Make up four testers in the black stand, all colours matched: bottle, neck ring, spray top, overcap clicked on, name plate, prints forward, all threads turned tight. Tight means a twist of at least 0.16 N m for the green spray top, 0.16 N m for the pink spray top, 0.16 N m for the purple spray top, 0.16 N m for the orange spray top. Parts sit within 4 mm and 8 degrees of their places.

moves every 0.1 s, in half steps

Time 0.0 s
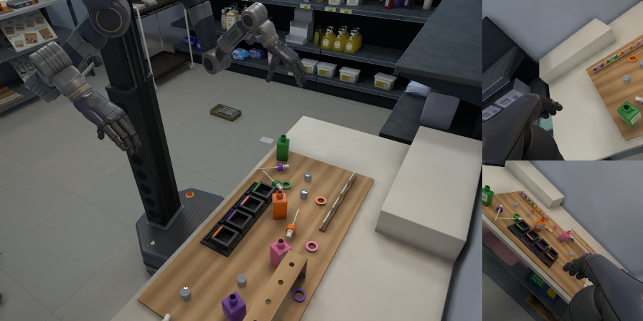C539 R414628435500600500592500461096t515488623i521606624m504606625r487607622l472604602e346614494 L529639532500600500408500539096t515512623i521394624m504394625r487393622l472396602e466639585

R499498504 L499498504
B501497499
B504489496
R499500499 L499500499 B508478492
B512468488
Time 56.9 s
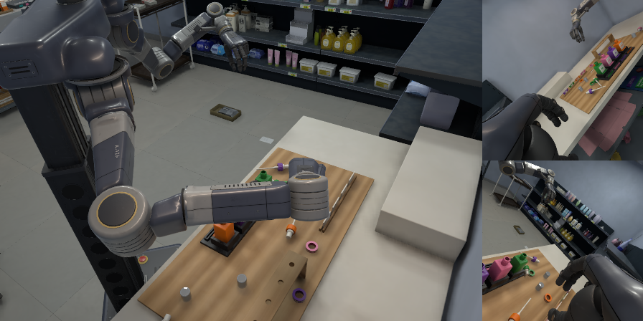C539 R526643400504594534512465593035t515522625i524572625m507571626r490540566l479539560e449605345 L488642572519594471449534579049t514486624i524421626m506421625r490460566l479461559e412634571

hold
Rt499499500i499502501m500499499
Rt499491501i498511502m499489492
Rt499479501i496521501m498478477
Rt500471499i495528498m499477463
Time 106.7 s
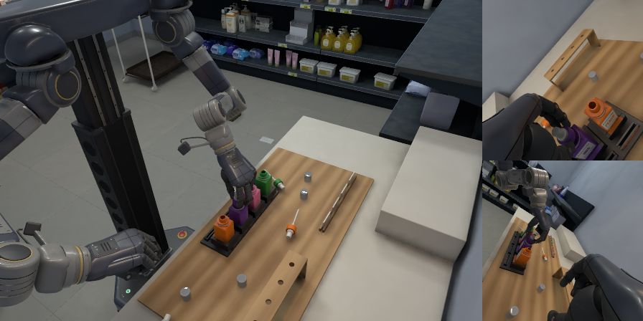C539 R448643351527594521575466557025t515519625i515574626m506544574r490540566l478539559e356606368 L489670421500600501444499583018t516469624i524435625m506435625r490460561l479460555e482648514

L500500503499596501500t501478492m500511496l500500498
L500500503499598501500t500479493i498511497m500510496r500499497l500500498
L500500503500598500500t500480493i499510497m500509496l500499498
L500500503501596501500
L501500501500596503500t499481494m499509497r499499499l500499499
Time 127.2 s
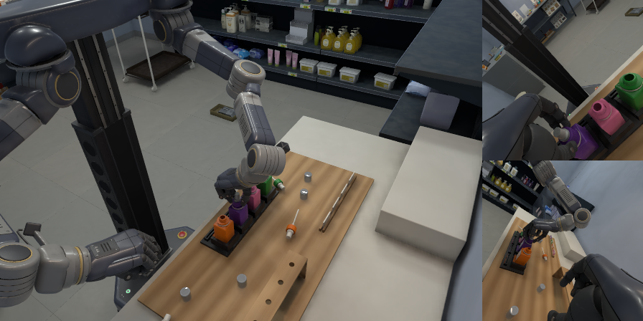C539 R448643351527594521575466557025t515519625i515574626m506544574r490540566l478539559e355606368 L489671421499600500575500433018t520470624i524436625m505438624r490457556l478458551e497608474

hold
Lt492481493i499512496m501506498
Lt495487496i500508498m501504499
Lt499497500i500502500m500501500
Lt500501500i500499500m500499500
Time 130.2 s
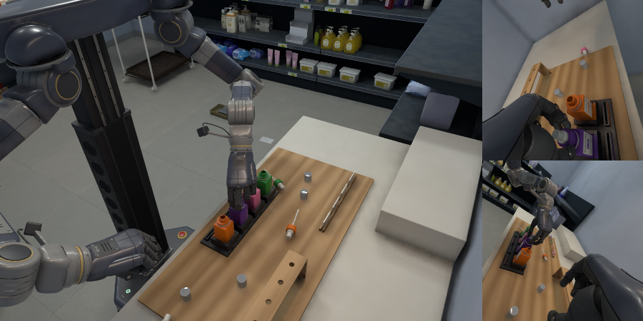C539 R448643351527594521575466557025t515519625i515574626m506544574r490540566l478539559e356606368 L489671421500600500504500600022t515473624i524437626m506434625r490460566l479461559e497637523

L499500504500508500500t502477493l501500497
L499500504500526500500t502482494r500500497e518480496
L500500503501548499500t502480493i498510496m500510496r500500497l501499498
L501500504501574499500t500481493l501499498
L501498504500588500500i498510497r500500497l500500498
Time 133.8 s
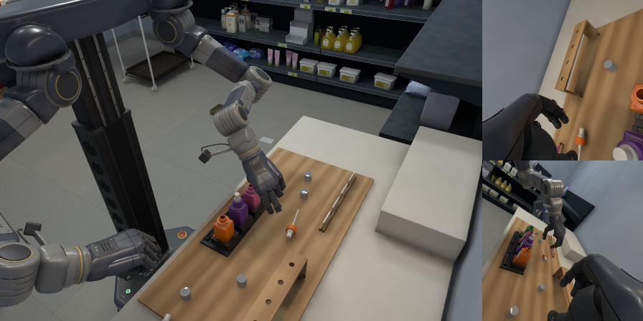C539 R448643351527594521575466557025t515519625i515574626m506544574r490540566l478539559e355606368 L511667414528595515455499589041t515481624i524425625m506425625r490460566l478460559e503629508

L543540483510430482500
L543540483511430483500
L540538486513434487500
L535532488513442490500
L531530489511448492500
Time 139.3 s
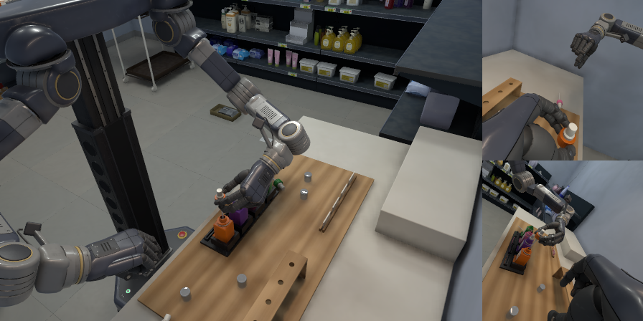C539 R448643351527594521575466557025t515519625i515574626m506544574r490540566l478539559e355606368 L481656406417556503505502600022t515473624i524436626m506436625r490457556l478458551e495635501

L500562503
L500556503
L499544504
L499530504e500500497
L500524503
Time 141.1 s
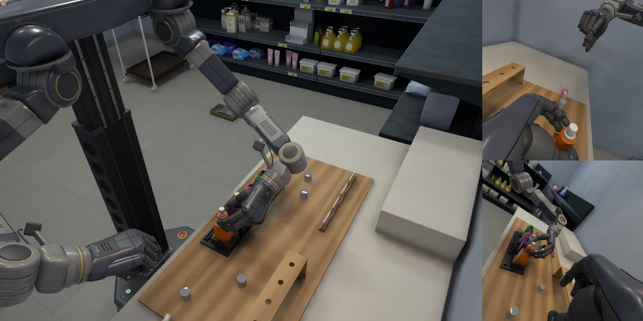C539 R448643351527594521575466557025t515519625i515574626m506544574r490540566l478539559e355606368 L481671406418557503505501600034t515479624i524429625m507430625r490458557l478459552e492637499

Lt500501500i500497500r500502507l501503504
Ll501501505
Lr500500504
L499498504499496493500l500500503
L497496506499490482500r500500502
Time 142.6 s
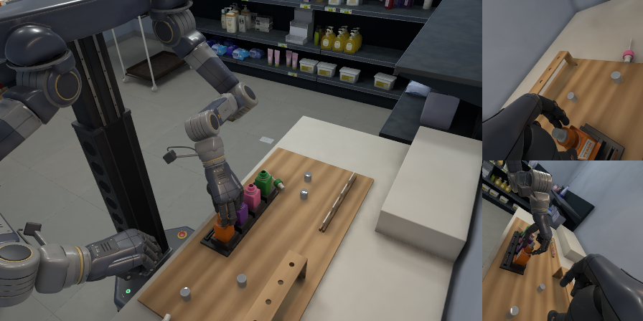C539 R448643351527594521575466557025t515519625i515574626m506544574r490540566l478539559e356606368 L479670406498600499452500588035t515478624i524429625m506428625r490460566l479461560e491640503

L501498504501448496500t500499500i500501500m500501500r499500500l500501500e485496459
L500500506501432499500i500499500m500499500r500500501
L500500503501422499500r500500501l500500501
L499500501500418500500
L499498501500418500500e464482429
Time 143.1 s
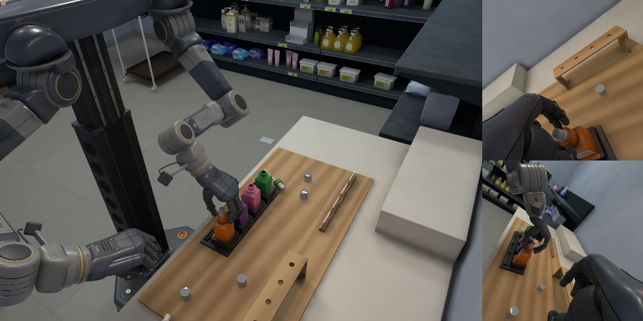C539 R448643351527594521575466557025t515519625i515574626m506544574r490540566l478539559e355606368 L480670407500600500409500541033t515477624i524429625m507429625r490460566l478461560e483639489

L500498503501418499500t500499500m500501500
L500500503500428500500t500497500i500501500
L499500504500446500500t500491498i500504499m500504499r500500498l501500499
L499498504500468500500t500495500i500504500m500505500r500501500l501500500
L499498504500488500500i500504500r500500501
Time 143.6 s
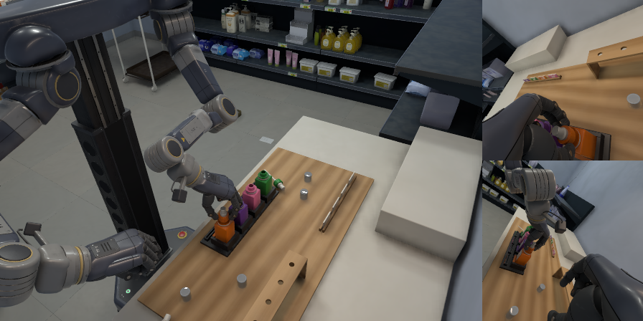C539 R448643351527594521575466557025t515519625i515574626m506544574r490540566l478539559e355606368 L480670407500600500401500484024t515471624i524432625m506433625r490460565l479461559e475635476

L500498503t500504501m500504501r500500501
Li500498500m500505500
Lt501488497i499504499m500505498r500500499l500500499
Lt502474492i499511497m499509495r500500497l500500497
hold
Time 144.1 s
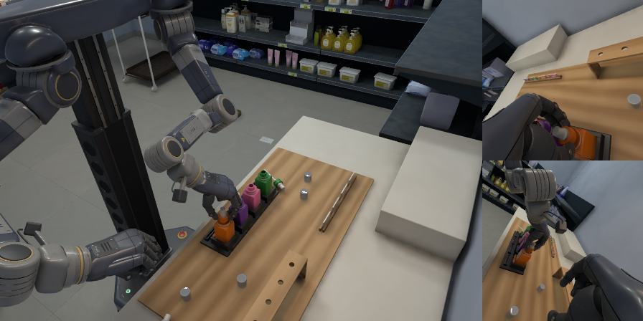C539 R448643351527594521575466557025t515519625i515574626m506544574r490540566l478539559e355606368 L480670407500600501401500484020t515470624i523434625m506436625r490460565l479461558e475635475

Lt502480493m499511495r500500497l501500497
L500500503500512500500t502481494i498510497m500511496r500500497l501499498
L500500503500532500500r500500497l501499498
L500500503500558500500m500510496r500500497l500500498e535512541
L500500503500582500500
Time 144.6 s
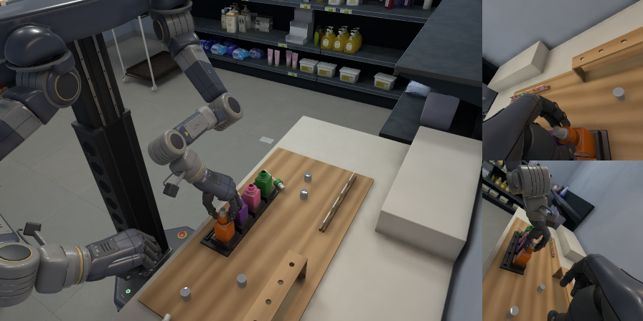C539 R448643351527594521575466557025t515519625i515574626m506544574r490540566l478539559e355606368 L480670406500600501400500509019t516470624i524434625m506437624r490460560l479460554e479637481

L499500504500594500500r500499497l500500498
L499500504500596500500t500479493i499511497m500510496l500499498e543514578
L500500503500596500500t500477491i498512496m500511495
L500500503500596500500t500476491i498513496r499499498l500499499
L500500503500598503500l500499499e541488558
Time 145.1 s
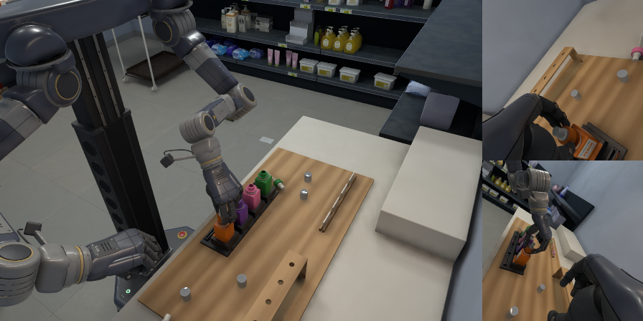C539 R448643351527594521575466557025t515519625i515574626m506544574r490540566l478539559e356606368 L480670407501600501454500589019t516470624i523435625m507437624r490459557l479459552e490640501

L500500503500598503500r499499499
L500500503499596501500
L500500503499594501500t500477492i498512497r500498499
L500500503501592501500
L500500503501592501500
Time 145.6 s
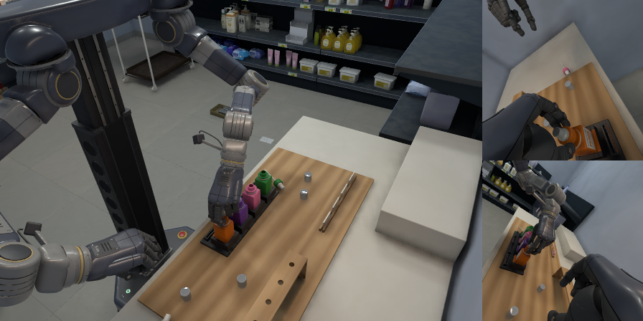C539 R448643351527594521575466557025t515519625i515574626m506544574r490540566l478539559e355606368 L480670407501600500541499591019t516470624i523435625m507437624r490457556l478459551e500631506

L500500503501594501500t500478492i499511496m499510496
L500500503501596501500t500479493i499511497
L500500503501596501500
L500500503501598501500
L499500504500588500500e477450411
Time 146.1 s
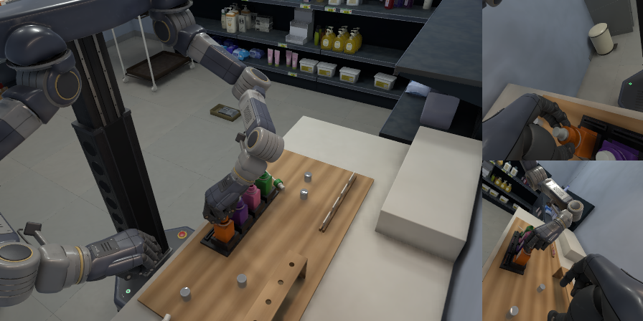C539 R448643351527594521575466557025t515519625i515574626m506544574r490540566l478539559e355606368 L480670406500600500597500524019t516470624i524435625m506437624r490457556l478459551e500620488

L499498504500568500500
L499498504500546500500t500480493m500509497
L499498504500522500500t499483494i499509497m500507497
Lt499487496i499507498m500505498
Lm500506498
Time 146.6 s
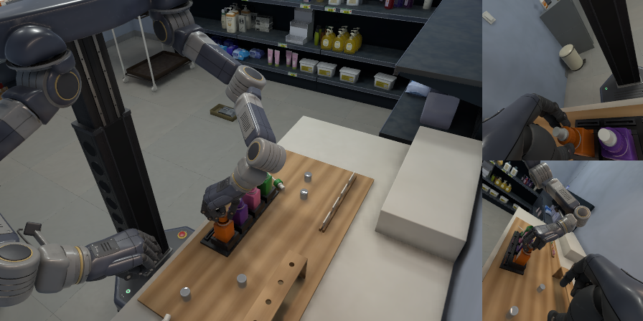C539 R448643351527594521575466557025t515519625i515574626m506544574r490540566l478539559e355606368 L480670407500600499600500496019t515470624i524435625m506436625r490457556l478459551e497614477

hold
Lt500486496
Lt500489497i499506498m500505498
Lt500496499i500502499m500502499
Lt500501500i500499500m500499500
Lt500502500i500498500m500498500
Lt500502500i500497500m500497500
hold
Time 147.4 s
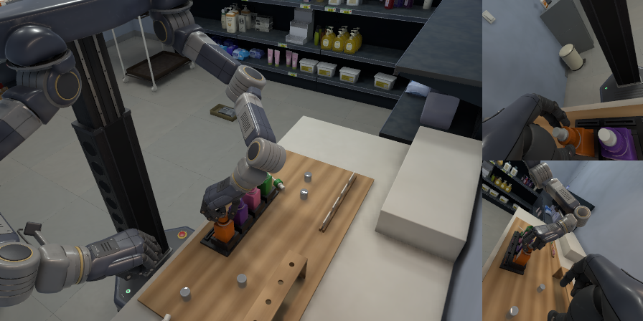C539 R448643351527594521575466557025t515519625i515574626m506544574r490540566l478539559e355606368 L480670407500600500600500496025t515473624i524432625m506434625r490457556l478459551e497614477

L500500503500498500500t500503500i500497500m500497500
L497500503500482500500t500504500m500496500r500502504l500501502
L497498503500460500500t500504500l501502505
L499498504500434500500r500502507l500501504e528532565
L500500506500414500500i500499500r500500504
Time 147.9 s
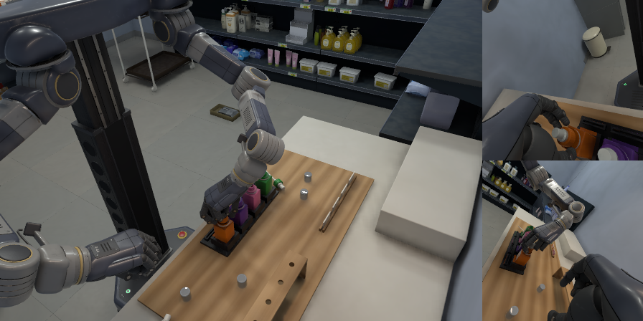C539 R448643351527594521575466557025t515519625i515574626m506544574r490540566l478539559e355606368 L480670406501600500594499534033t515477624i524430625m506429625r490459562l478460555e500619486

L500500506500406500500r500500502l500500502
L497498503497404500500r500500502e511540579
L496496501497404500500r500500502
L497498503500406500500r500500502l500500502
L499498501500408500500r500500502
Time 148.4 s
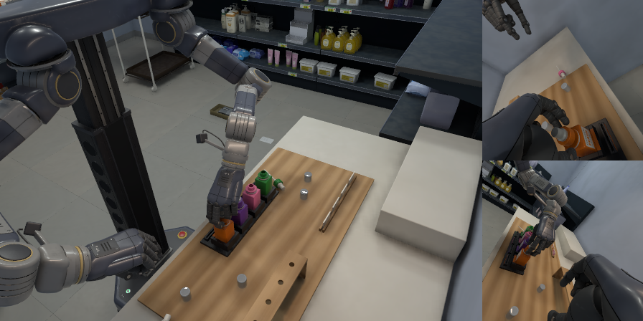C539 R448643351527594521575466557025t515519625i515574626m506544574r490540566l478539559e355606368 L480670407501600501532499595033t515478624i524429625m506429625r490459565l478460558e502629505

L499498501499408501500
L499500501500406500500r500501501l501500501
L500500503500404500500
L500498503499402499500
L500500503501400499500l500501501e459510439
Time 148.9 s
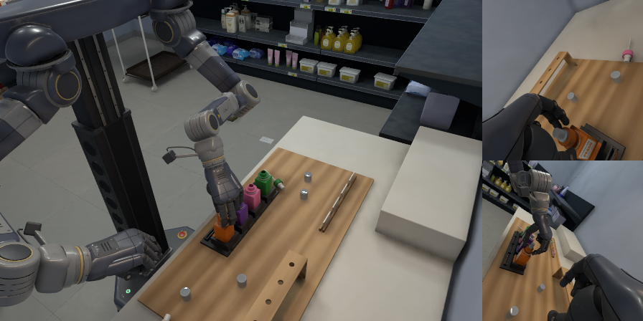C539 R448643351527594521575466557025t515519625i515574626m506544574r490540566l478539559e355606368 L479670406500600499445500583033t515478624i524429625m506429625r490460566l479460559e492638503

L500500503501402499500
L503500503501402499500
L501502504503402500500e455484415
L499500504503402500500t500499500
L497498506503416497500t500497500m500501500
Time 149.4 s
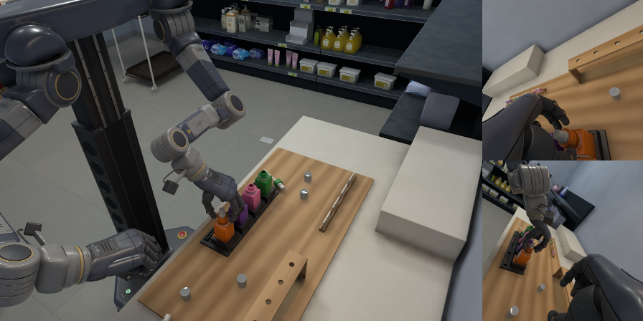C539 R448643351527594521575466557025t515519625i515574626m506544574r490540566l478539559e356606368 L480670406499600500400500507033t515477624i524429625m506429625r490460566l478461560e481636482

L496500504504438499500t500500501i500499500m500500501
L499498504503464500500t500496500i500508500m500504500
L499498504500486500500t500495500i500509500
Lt500494500i500506501m500505500
Lt500498500i500503500m500504500
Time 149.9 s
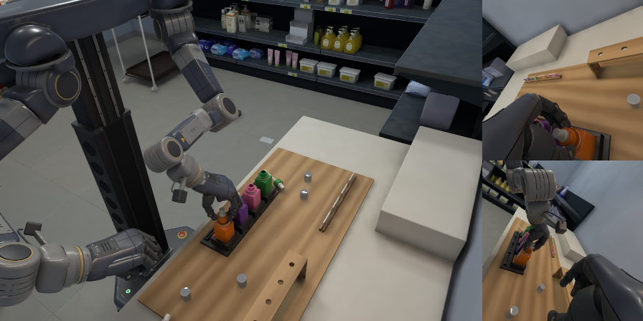C539 R448643351527594521575466557025t515519625i515574626m506544574r490540566l478539559e355606368 L480670407500600500401500484023t515473625i524435626m506434625r490460566l478461560e476634475

Lt500501500i499499500m500504500
Lt501491498i499505499m500503499l501500499
Lt502479493i498510497m500507497r500500497l501500497
Lt502475492i498512496m500508496
L500500503500514500500t501482494i499510497m500506497r500500497l501500497
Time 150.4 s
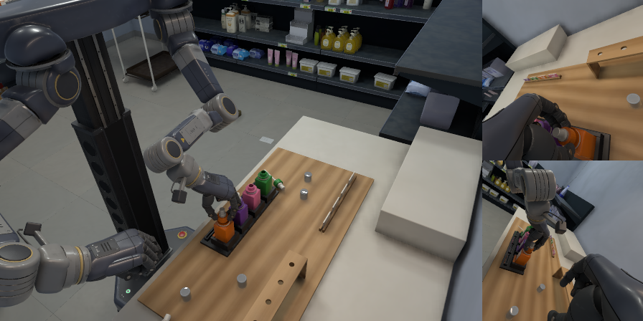C539 R448643351527594521575466557025t515519625i515574626m506544574r490540566l478539559e355606368 L479670406500600501401500485020t515471624i524436625m506436625r490460563l479461557e476634475

L500500503500536500500t501483495i499511497m500507497r500500497l501500497
L501498504500562500500i499510497e538512544
L501500504500582500500r500500497l500500498
L501500504500594500500r500500497l500500498
L499500504500596500500t502482495i498510497l500499498e548512577
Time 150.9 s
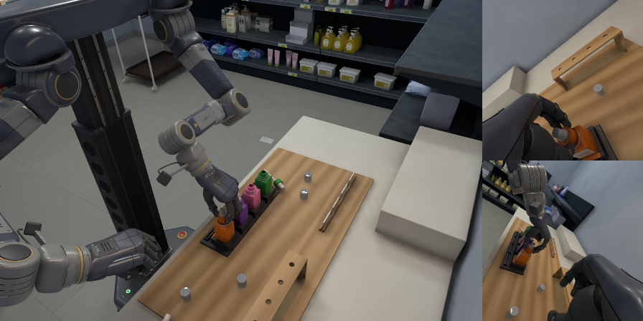C539 R448643351527594521575466557025t515519625i515574626m506544574r490540566l478539559e355606368 L480670406501600501415500553019t515471624i524436625m506436625r490461559l479461554e485638489

L499500504499596501500t502480494i498511497m500508497r500499498l500499498
L500500503500598503500t502479493i498512496m500509497
L500500503500598500500m500508497r500499499l500499499e543484555
L500500503500596500500t502480494r499499499
L500500503500596503500t502481494i498511497l500499499
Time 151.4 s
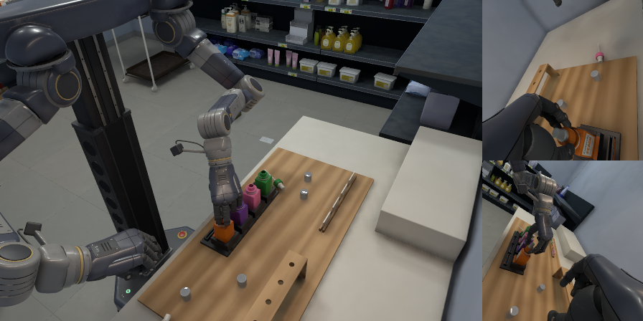C539 R448643351527594521575466557025t515519625i515574626m506544574r490540566l478539559e355606368 L479670407501600501482499598019t515470624i525437625m506436625r490459557l479459552e496635506

L500500503500594503500r500499499l500499499
L501500504499592501500r500499499
L503500503500592503500t503482494r500498499
L501500501501594501500i498510497m500507498
L500500503501596501500t503482495
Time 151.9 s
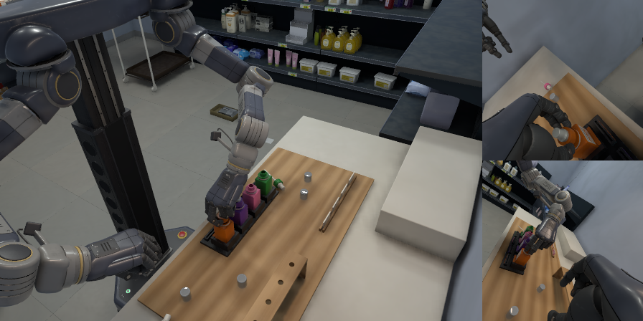C539 R448643351527594521575466557025t515519625i515574626m506544574r490540566l478539559e355606368 L480670407501600500572499569019t515470624i525436625m506436625r490457556l478458551e503626501

L500500503501598501500
L500500503501598501500e478450407
L497500503500586500500t502483495
L497500503500566500500t502484495
L499498504501542501500m499506497
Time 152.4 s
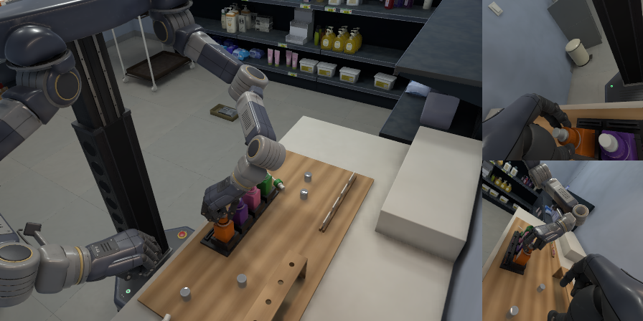C539 R448643351527594521575466557025t515519625i515574626m506544574r490540566l478539559e355606368 L480671406500600499600500501019t515471624i525436625m506436625r490457556l478458551e498615480

L499498504501518501500i498509497
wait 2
Lt502482495i498511497m500507498
Lt501491498i499505499m500503499
Lt500501500i500501500m500501500
Lt500501500i500499500m500499500
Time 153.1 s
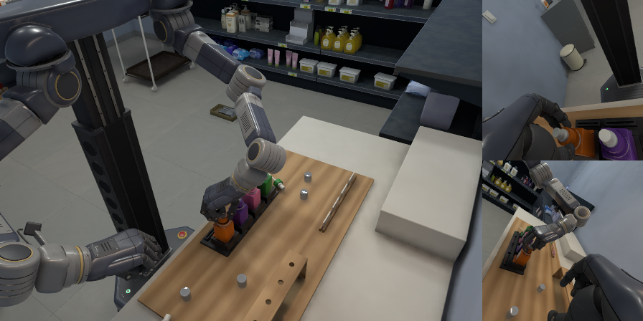C539 R448643351527594521575466557025t515519625i515574626m506544574r490540566l478539559e355606368 L480670406500600500600500496021t515472624i524436626m505436625r490457556l478458551e497614477

Lt500502500i500497500m500497500
Lt500502500i500496500m500496500
hold
Lm500500499
Li500499500m500501500r500501502l500501501
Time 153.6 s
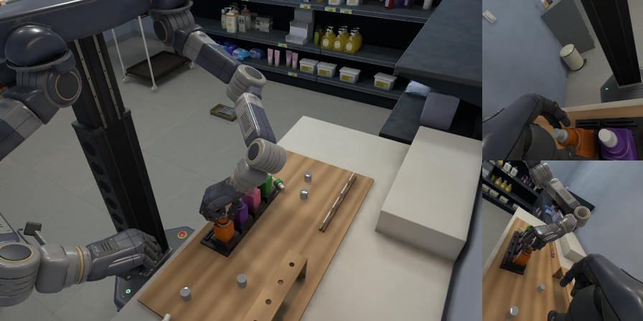C539 R448643351527594521575466557025t515519625i515574626m506544574r490540566l478539559e355606368 L480670406500600500600500496028t514475625i525432626m505432624r490457556l478458551e497614477

L500500503500490500500t501503500i499497500m500497501r500502506l501502505
L500500503500470500500r500501505l500501504
L499498504499446499500r500501503l500501503e529524555
L500498506499422499500t500501500m501499500r500500502l500500502
L500498506500408500500r500500502
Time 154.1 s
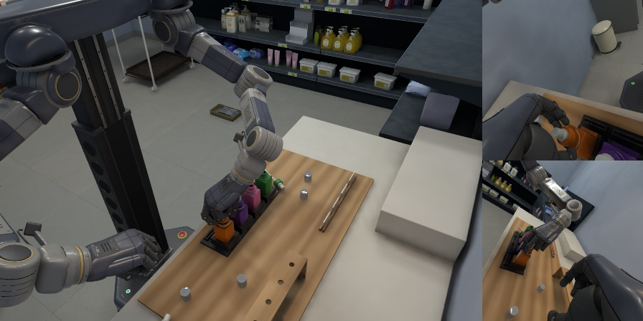C539 R448643351527594521575466557025t515519625i515574626m506544574r490540566l478539559e355606368 L480671407501600500590499544033t515478625i524429626m506429625r490459562l478460556e502619489

L499498504500402500500r500500502l501500502e515538581
L497498503499404501500r500500502
L496498501499408501500r500500502l500500502
L496498501500412500500r500500502l500500502
L499498501500412500500
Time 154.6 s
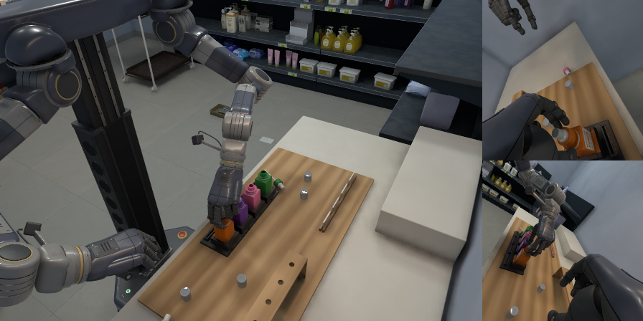C539 R448643351527594521575466557025t515519625i515574626m506544574r490540566l478539559e355606368 L480670407501600501532499595033t515478625i524429626m506429625r490459565l478461559e502628506

L500500503500410500500r500501501
L500500503499408499500
L500498503499404499500e463528466
L500498503500402500500
L501500501501402499500
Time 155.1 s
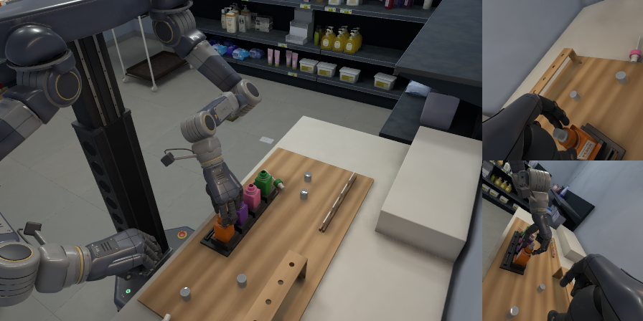C539 R448643351527594521575466557025t515519625i515574626m506544574r490540566l478539559e355606368 L479670406499600500439500579033t515478625i524429626m506429625r490460566l478461559e494637501

L500502503501402499500e457500422
L500500503501402499500
L501498504501400499500
L499500504503406500500t500498500i500502500m500501500e450478420
L499500504503424500500t500494499i500504499m500503499r500500499
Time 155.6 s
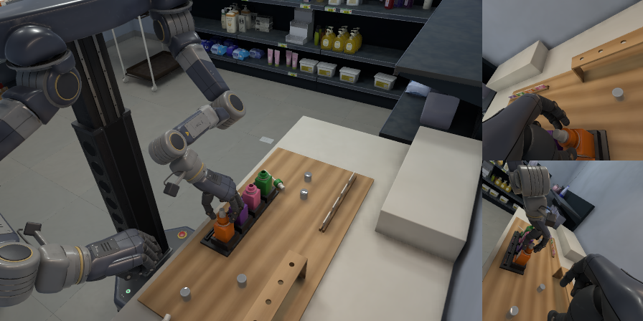C539 R448643351527594521575466557025t515519625i515574626m506544574r490540566l478539559e355606368 L480670406500600500400500502032t515477625i524430626m506430625r490460566l478461559e481635481

L499498504503448500500t500495500i500505500m500504500r500500501
L497498506503474500500t500495500i500505500m500505500r500500501
Lt500497500i500504500m500504500
L501500504500498500500t500496500i500504500m500505500
L500500503t500492498i499504499m500503499r500500499
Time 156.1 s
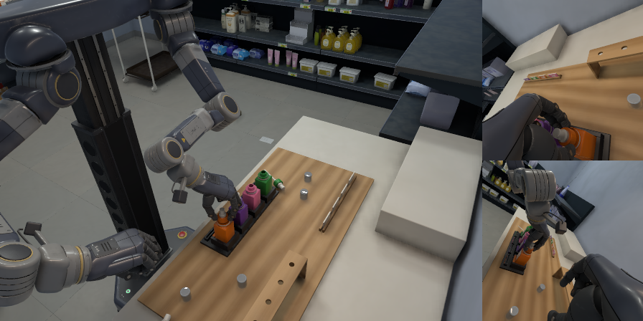C539 R448643351527594521575466557025t515519625i515574626m506544574r490540566l478539559e355606368 L480670407500600501401500484022t515472625i524435626m507435625r490460567l478461559e477633475

Lt502480494i499509497m499508497r500500497l501500498
L500500503500506500500t503472489i498513495m499511494
L500498503500524500500t502476491i498512496m499510495r500500497l501500497
L500498503500544500500t502477492i498513496m500511496r500500497
L500500503500570500500t502478492r500500497l500500498e539514551
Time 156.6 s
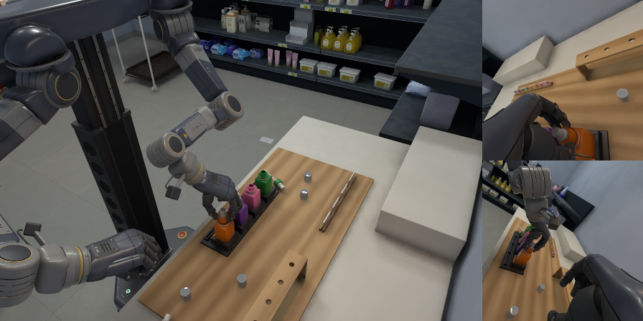C539 R448643351527594521575466557025t515519625i515574626m506544574r490540566l478539559e355606368 L480670406500600501400500501018t516469624i524436625m505436625r490460563l479460556e480634479

L500500506500590500500r500500497l500500498
L500500506500596500500t501479493i498512496m500510496r500500497l500500498e550512577
L499500504499596501500t501481494m500509497l500499498
L499500501499596501500t500482494i498511497r500499497l500499498e543500572
L499500501500598500500m500508497l500499498
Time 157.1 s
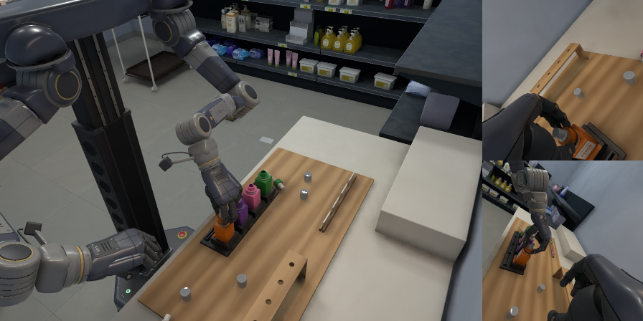C539 R448643351527594521575466557025t515519625i515574626m506544574r490540566l478539559e355606368 L480671406501600501446500584019t516470624i524436625m506436625r490460558l479459553e492637499

L500500503500598500500t500483494i499510497l500499498
L500500503500596503500t500483495m500507497r499499499e545466537
L501500504500592503500t500484495i499509497l500499499
L501500504500590503500t501483495r500499499
L500500503500588503500r500498499
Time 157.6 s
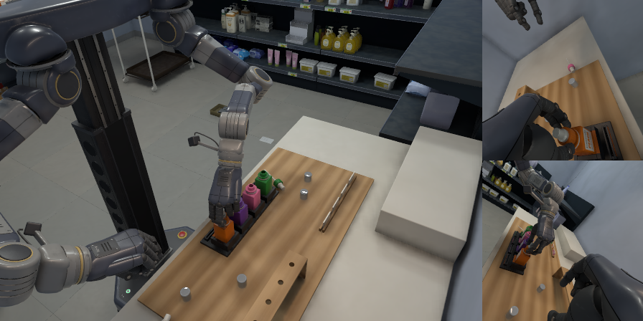C539 R448643351527594521575466557025t515519625i515574626m506544574r490540566l478539559e355606368 L480671407501600500532499595019t515470624i524436625m506436625r490458556l478458551e503628507

L500500503500588500500t501481494i498510497m499508497
L500500503500590500500
L500500503501594501500
L501500501501598501500m500508497
L500500503500598500500
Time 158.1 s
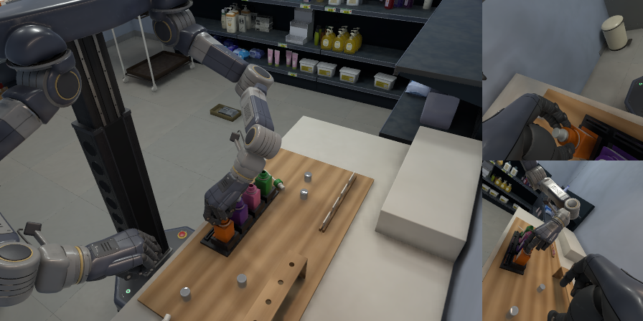C539 R448643351527594521575466557025t515519625i515574626m506544574r490540566l478539559e355606368 L480671407501600500594499535019t515470624i524436625m506436625r490457556l478458551e503620491

L499498501499582501500
L499498501500562500500e471460430
L499498504500538500500
hold
hold
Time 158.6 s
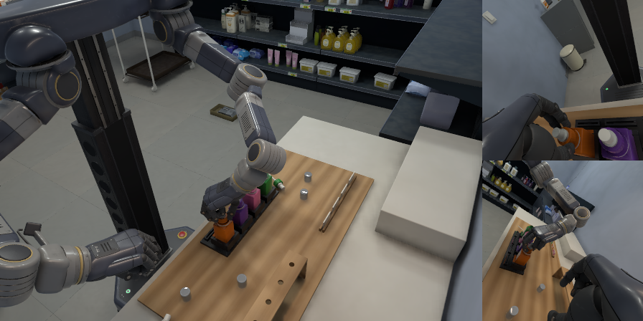C539 R448643351527594521575466557025t515519625i515574626m506544574r490540566l478539559e355606368 L480671406499600500600501496019t515470624i524436625m506436625r490457556l478458551e497613477

L500498503
hold
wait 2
Lt500487496i499507498m500505498
Lt500497500i500502500m500501500
Lt500501500i500499500m500499500
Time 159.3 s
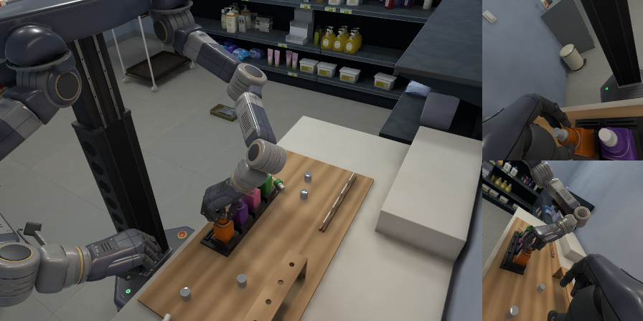C539 R448643351527594521575466557025t515519625i515574626m506544574r490540566l478539559e355606368 L480671406500600500600500496020t515471624i524436625m506436625r490457556l478458551e497612477

Lt500502500i500498500m500498500
Lt500503500i500497500m500497500
hold
Lt500501500
Lt500501500i500499500m500499500r500501502l500500502
L499498504500494500500t500503500i500496500m500497500r500502506l501502505
L499498504500476500500m500497500r500501504l500502503
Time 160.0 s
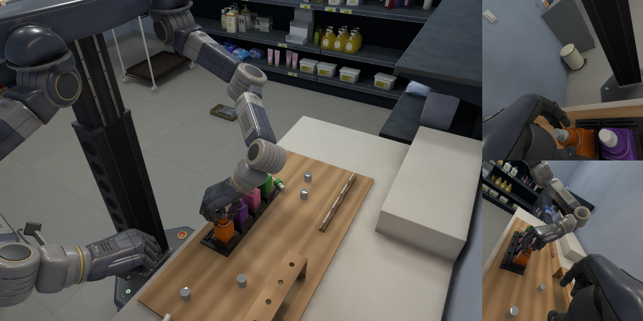C539 R448643351527594521575466557025t515519625i515574626m506544574r490540566l478539559e355606368 L480671406500600500600500498028t515475624i524431626m506431625r490458558l478459553e498613477

L500500503499454499500l501502505
L501500504499428499500r500502504l500500503
L500500506500410500500t500501500e529538586
L499498504500404500500l500500502
L497498503500404500500r500500502
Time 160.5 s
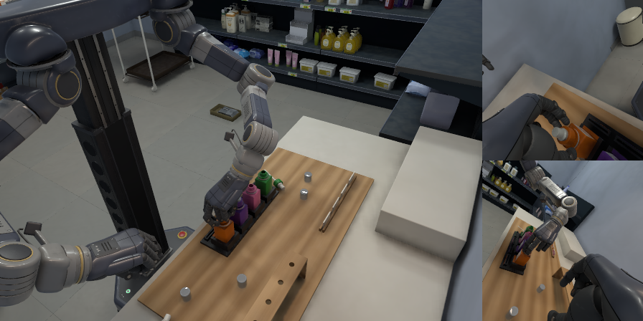C539 R448643351527594521575466557025t515519625i515574626m506544574r490540566l478539559e355606368 L480671407501600500578499563033t515477624i524429626m506429625r490461564l478460558e504622497

L497498503499410501500
L497498503499414501500r500499501
L497500503500416500500r500499501l501501501
L499500501500416500500e487522510
L500500503500412500500
